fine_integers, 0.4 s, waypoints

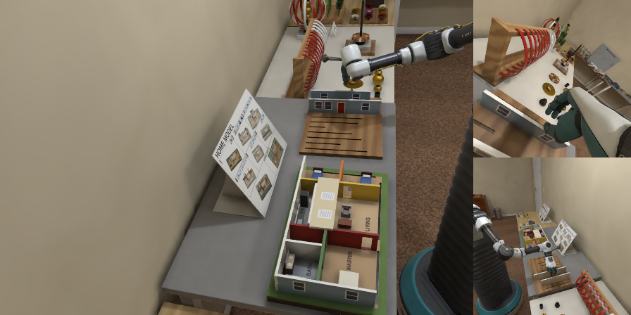R 269 -705 141, -6 -11 -99, -47 -88 12, 14, tips 15 33 124, 24 61 126, 6 62 126, -10 41 66, -22 39 60. Base. Camera 1032 792 1078, -12 -77 -62, -96 24 -12
26908,-70512,14054,29309,-7343,-435,1368,1539,3266,12418,2418,6080,12568,616,6188,12563,-952,4072,6558,-2169,3865,5990,0,0,0

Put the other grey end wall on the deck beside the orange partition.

26707,-70604,8286,29311,-7344,-431,1308,1580,3286,12417,2415,6075,12569,614,6182,12565,-952,4075,6565,-2148,3913,5949,0,0,0
